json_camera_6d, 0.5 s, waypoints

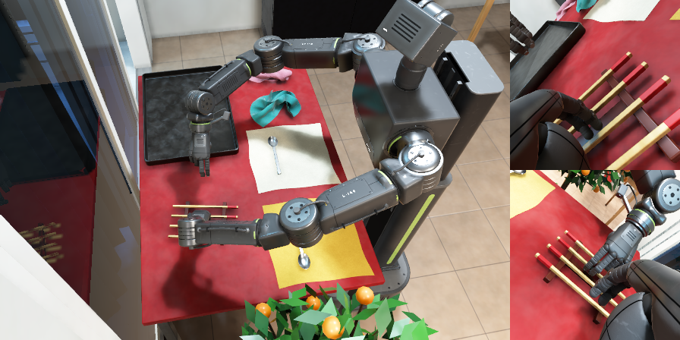R -153 -17 1312, 0 59 81, -2 81 -59, 58, tips 13 5 105, 20 75 105, 5 75 105, -8 34 56, -18 33 50. L -153 186 1274, -1 59 81, -2 81 -59, 50, tips 12 -7 105, 20 -70 106, 5 -69 105, -8 -34 56, -18 -33 50. Base. Camera 1161, 1 -59 -81
{"right": {"position": [-0.153, -0.017, 1.312], "rotation": [1.000, 0.019, -0.008, -0.020, 0.806, -0.591], "gripper": 0.058, "thumb": [0.013, 0.005, 0.105], "index": [0.020, 0.075, 0.105], "middle": [0.005, 0.075, 0.105], "ring": [-0.008, 0.034, 0.056], "little": [-0.018, 0.033, 0.050]}, "left": {"position": [-0.153, 0.186, 1.274], "rotation": [1.000, 0.017, -0.003, -0.016, 0.805, -0.593], "gripper": 0.050, "thumb": [0.012, -0.007, 0.105], "index": [0.020, -0.070, 0.106], "middle": [0.005, -0.069, 0.105], "ring": [-0.008, -0.034, 0.056], "little": [-0.018, -0.033, 0.050]}, "base": [0.000, 0.000, 0.000]}

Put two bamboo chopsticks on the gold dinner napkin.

{"right": {"position": [-0.153, -0.017, 1.311], "rotation": [1.000, 0.027, -0.014, -0.030, 0.806, -0.591], "gripper": 0.057, "thumb": [0.013, 0.004, 0.105], "index": [0.020, 0.075, 0.105], "middle": [0.005, 0.074, 0.105], "ring": [-0.008, 0.033, 0.056], "little": [-0.017, 0.032, 0.050]}, "left": {"position": [-0.153, 0.186, 1.273], "rotation": [1.000, 0.010, 0.005, -0.006, 0.805, -0.594], "gripper": 0.035, "thumb": [0.012, -0.014, 0.105], "index": [0.020, -0.061, 0.106], "middle": [0.005, -0.059, 0.105], "ring": [-0.008, -0.034, 0.056], "little": [-0.017, -0.033, 0.050]}, "base": [0.000, 0.000, 0.000]}
